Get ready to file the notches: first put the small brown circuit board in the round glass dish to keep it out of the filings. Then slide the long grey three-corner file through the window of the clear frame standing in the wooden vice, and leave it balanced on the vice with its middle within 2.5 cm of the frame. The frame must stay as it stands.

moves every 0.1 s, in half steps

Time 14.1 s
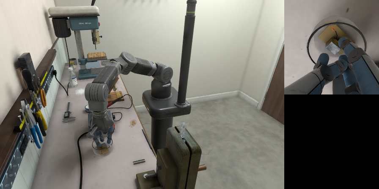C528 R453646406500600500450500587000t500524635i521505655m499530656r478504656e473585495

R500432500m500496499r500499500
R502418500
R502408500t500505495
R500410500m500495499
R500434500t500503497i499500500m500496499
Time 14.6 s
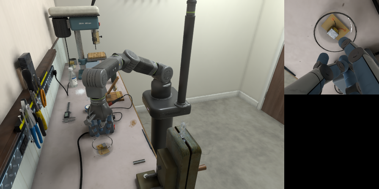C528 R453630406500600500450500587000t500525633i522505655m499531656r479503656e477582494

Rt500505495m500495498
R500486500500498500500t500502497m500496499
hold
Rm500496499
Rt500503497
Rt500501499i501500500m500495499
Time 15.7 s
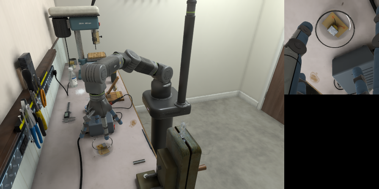C528 R453627406500600500449500586125t500435655i596500643m500576651r405500644e479581492

Rt500465491
Rt500488495r489500492
Ri506500495m500502499
R502500502t500501499i507500494m500497500r492500493
R513500509500490500500t500508499m500491500
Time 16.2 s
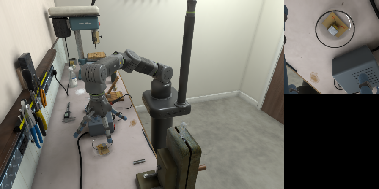C528 R453627406500600500449500586150t500415648i610500633m500585647r390500633e479581492

R523502517500478500500t500512499m500487500
R536504526500466500500t500509499m500488500
R544506534500458500500t500508499m500488500
R550506539500452500500t500506500i502500498m500488500
R553508543500450500500t500506500m500488500
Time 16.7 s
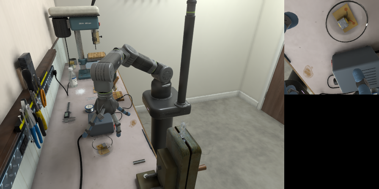C528 R461628412500600500430500572119t500430647i613500631m500565647r389500632e475576500

R555508543500450500500t500506500m500488500
R555508543500450498500t500507500m500488500
R554508541500450498500t500508500m500488500
R554508541500448498500t500508500m500488500
R554508541500448500500t500509500m500488496
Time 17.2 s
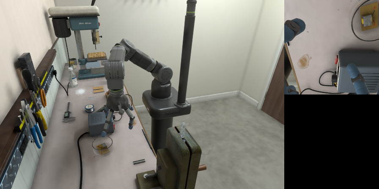C528 R471629420500600500410500544090t500441647i612500632m500547647r389500632e473571511

R552506541500448500500t500508500m500488492
R552508541502450500500t500508500m500488489
R553508543502450500500t500510500m500488490
R554508541500450500500t500512495m500489493
R554508541500450500500t500512492m500490497
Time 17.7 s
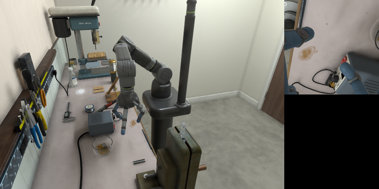C528 R481631428500600500401500512055t500458644i612500632m500528633r389500632e471568518

R552510539500450500500t500511489m500491499
R548512539502448500500t500512490m500488500
R544516536500448500500t500510494m500495500
R542522532500450498500t500508497m500494500
R540538530500456498500t500505499
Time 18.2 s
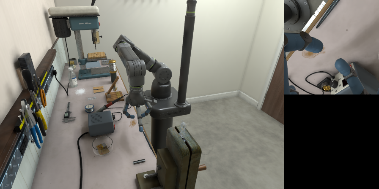C528 R491634434500600499403500478028t500474633i612500632m500518633r389500632e469567523

R540554530502462500500t500505499
R534572526t500504500
R525582521500486500500t500506500
R515564511t500505500
R508540506t500505500
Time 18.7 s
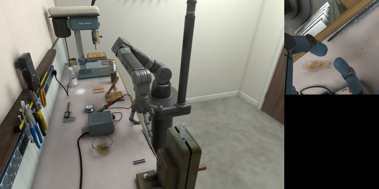C528 R496647439500600500407500464019t500481632i612500632m500516633r389500632e467571524

Rt500500499m500499499
Rt500502499i502500498m500495497r498500498
Rt500502500m500499499r497500497
Rt500502499m500497498
R500502500t500505497i499500500m500493496r499500499
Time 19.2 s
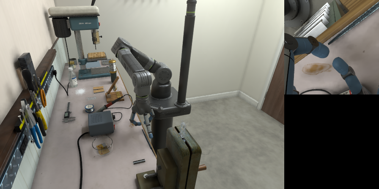C528 R496648439500600500407500464013t500484631i611500632m500513631r389500633e466571524

R500516498t500501501i504500496m500502501r496500496
R502534496i503500498r496500496
R502542496i502500498r496500496
R502542496i504500496
R500538498500498500500
